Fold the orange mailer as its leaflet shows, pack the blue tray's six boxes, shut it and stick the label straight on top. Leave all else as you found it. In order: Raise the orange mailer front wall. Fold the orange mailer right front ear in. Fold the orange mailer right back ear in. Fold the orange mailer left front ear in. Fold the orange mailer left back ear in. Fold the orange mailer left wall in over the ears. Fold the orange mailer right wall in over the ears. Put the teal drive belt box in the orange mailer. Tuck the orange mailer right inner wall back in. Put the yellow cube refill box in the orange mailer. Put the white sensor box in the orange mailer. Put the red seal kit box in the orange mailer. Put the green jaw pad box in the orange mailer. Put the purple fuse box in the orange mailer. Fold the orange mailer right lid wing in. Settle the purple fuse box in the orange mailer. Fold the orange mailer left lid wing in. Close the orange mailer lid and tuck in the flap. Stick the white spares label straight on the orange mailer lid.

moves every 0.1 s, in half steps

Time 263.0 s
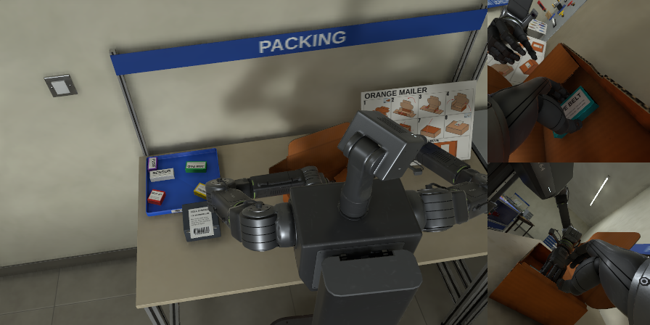C549 R591802490436574479429433478032t513519604i518562605m503565605r489565602l477566592e661765442 L564824479500600500407500463039t513485605i518433605m504433605r489433602l477437592e471771453

R487546494 L496498498
R493532495 L486492492
L474488487
L464488482
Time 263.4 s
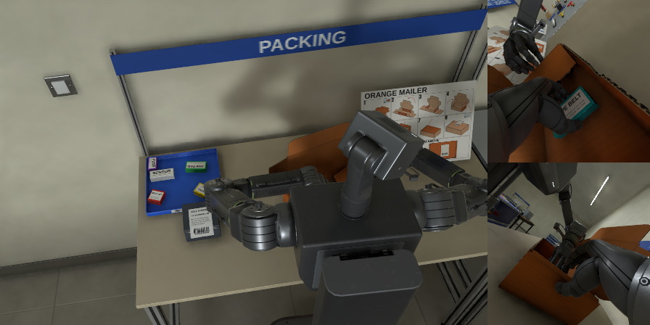C549 R590809490436574479429433478037t513514604i518564605m503564605r489565602l477566592e659768442 L562823479500600500407500463039t513485605i518433605m504433605r489433602l477437592e469771452

Rt500498500i500502500m500502500r500502500l500502500 L459494478
R496500498502500496500 L456498477
R494502497503498494500t500497500i500503500m500503500r500502500l500503500 L455500478
R493502495504498491500t500496500i500503500m500503500r500503500l500503500 L455500478t499480495i499510499m500507498l501501500
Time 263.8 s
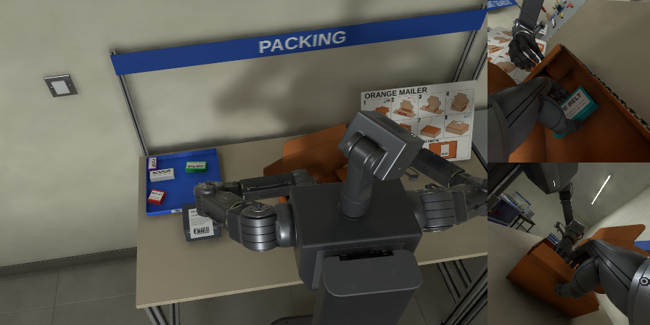C549 R589809490437575480428434477041t513512604i518566605m503566605r489567602l477568592e659768443 L555823475500600501407500463039t513485605i518433605m504433605r489433602l477437592e461770449

R491502496504496491500 L457500479
R491502496504496491500t500496500i500504500m500504500r500504500l500503500 L461508481
R491502496504496491500t500498500i500503500r500502500 L468514484
R493502495503498489500t500497500i500504500m500504500r500504500l500503500 L480518489t500478495i500511499
